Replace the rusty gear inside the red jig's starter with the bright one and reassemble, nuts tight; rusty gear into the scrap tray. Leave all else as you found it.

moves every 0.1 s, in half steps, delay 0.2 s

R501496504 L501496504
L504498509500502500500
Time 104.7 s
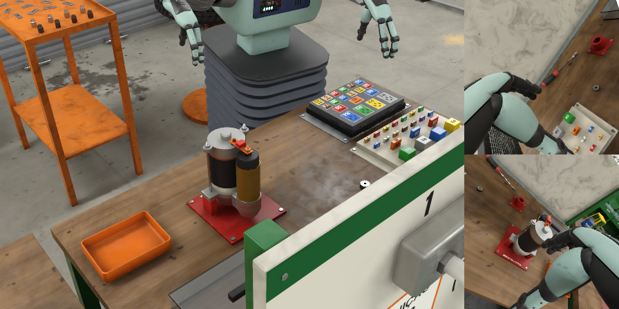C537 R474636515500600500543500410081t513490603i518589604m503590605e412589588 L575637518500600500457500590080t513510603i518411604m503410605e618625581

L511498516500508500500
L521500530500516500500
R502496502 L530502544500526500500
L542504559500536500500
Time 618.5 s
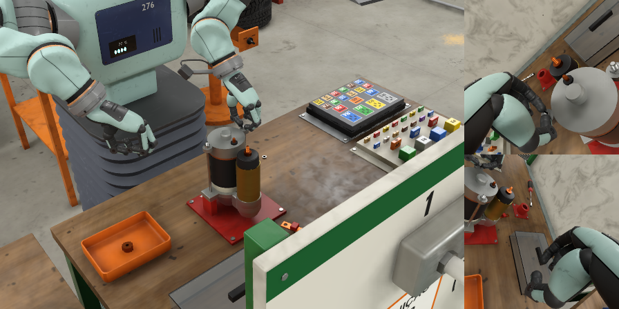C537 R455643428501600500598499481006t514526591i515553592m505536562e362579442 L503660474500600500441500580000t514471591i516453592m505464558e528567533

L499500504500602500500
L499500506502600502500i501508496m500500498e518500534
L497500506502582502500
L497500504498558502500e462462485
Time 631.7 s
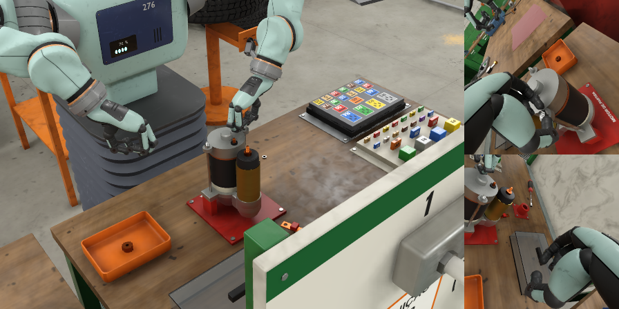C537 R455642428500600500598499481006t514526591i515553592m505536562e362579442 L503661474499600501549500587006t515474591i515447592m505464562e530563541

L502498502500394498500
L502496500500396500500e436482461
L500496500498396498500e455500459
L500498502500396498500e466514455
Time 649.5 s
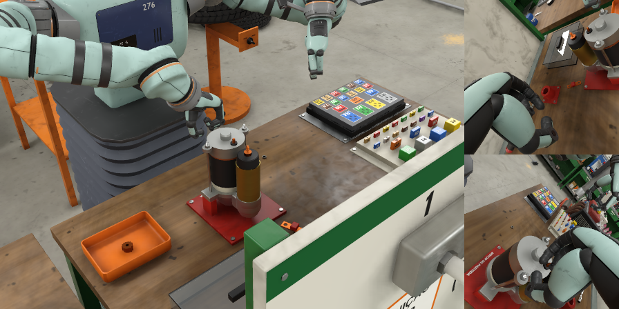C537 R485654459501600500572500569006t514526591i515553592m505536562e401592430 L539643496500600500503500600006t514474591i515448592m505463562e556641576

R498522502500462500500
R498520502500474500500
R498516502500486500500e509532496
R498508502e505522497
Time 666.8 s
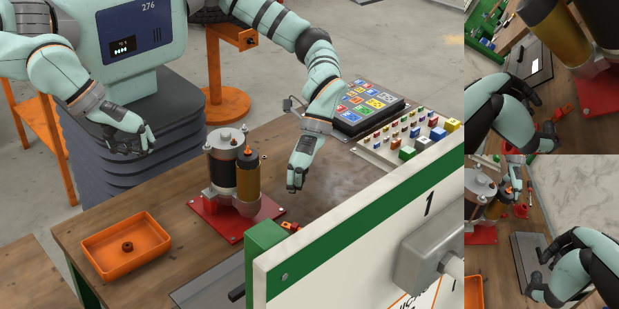C537 R455642428500600500598500480006t514526591i515552591m505537562e360584440 L529689453499600501545499589015t514480591i514441591m505463562e542653543

L496522481498506498500
L497508493
L500500500
hold
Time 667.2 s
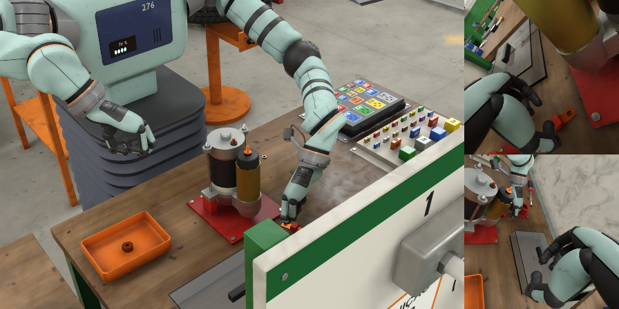C537 R455643428500600500598500480006t514526591i515552591m505537562e360584440 L527697446500600501551499586015t514480591i514441591m505463562e537654537

hold
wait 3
R501496504 L501496504
hold
hold
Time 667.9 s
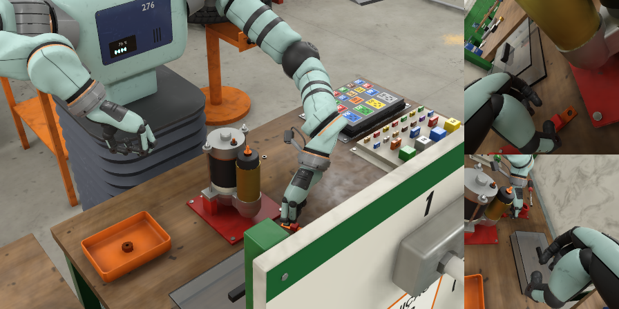C537 R455642428500600500598500480006t514526591i515552591m505537562e361584440 L527698446500600500551500586015t514480591i514441591m505463562e537654537

hold
L500502502
L500508502
L502516502500502502500
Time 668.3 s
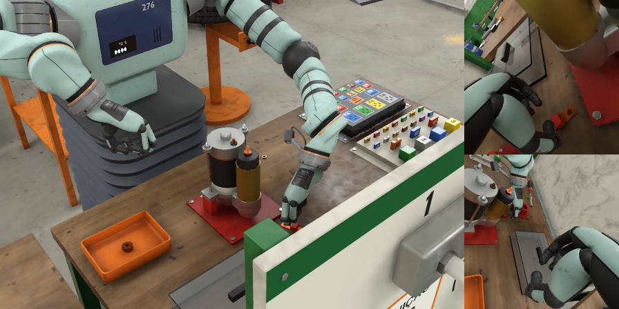C537 R455642428500600500598500480006t514526591i515552591m505537562e361584440 L527698446500600500551500586015t514480591i514441591m505463562e537654537

L502522502
L500522502
L500518502
L500512502
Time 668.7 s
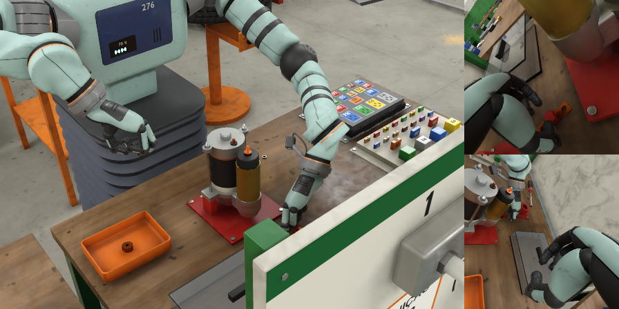C537 R455642428500600500598500480006t514526591i515552591m505537562e361584440 L528703446499600500552500585015t514480591i514441591m505463562e536656537

L499506504
hold
hold
L502496502t500497500i500503500
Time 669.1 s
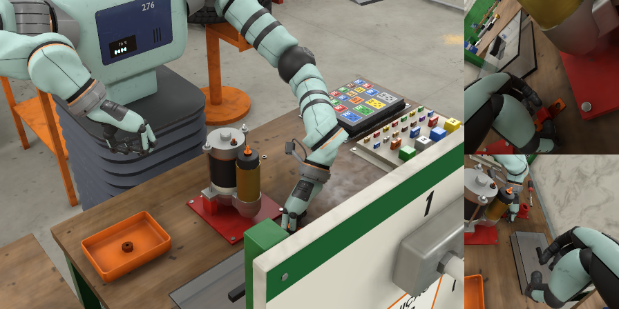C537 R455642428500600500598500480006t514526591i515552591m505537562e361584440 L527705446499600500552500585015t514480591i514441591m505463562e535657537

Lt500495500i500505500
hold
Li500505500
Lt500498500i500505500
Li501505500
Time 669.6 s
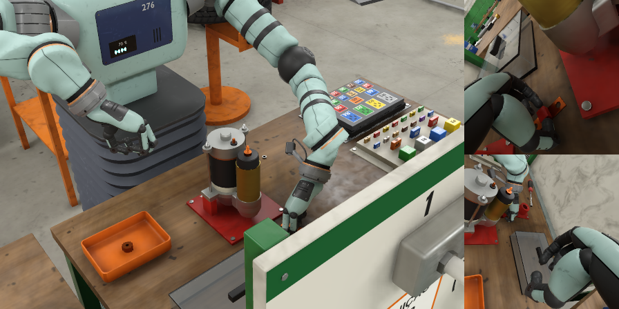C537 R455642428500600500598500480006t514526591i515552591m505537562e361584440 L528705446499600500552500585009t514476591i515445592m505463562e535657537

Lt500502500i500501500
Lt500500499i500502499m500500499
Lt501497498i501504498m500500497
Lt501495497i501505497
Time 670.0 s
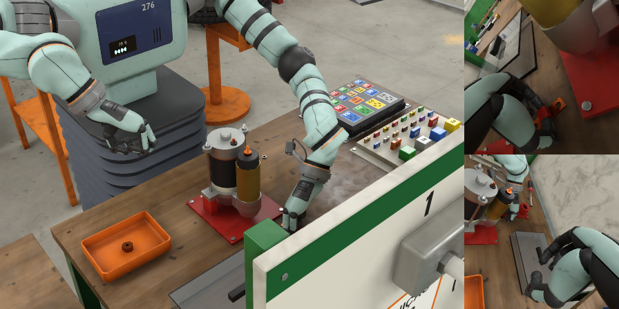C537 R455642428500600500598500480006t514526591i515552591m505537562e361584440 L528705446499600500552500585007t514476591i515448592m505463562e535657537

Lm500500497
Lt501494498i501506498m500500497
hold
Lm500500497
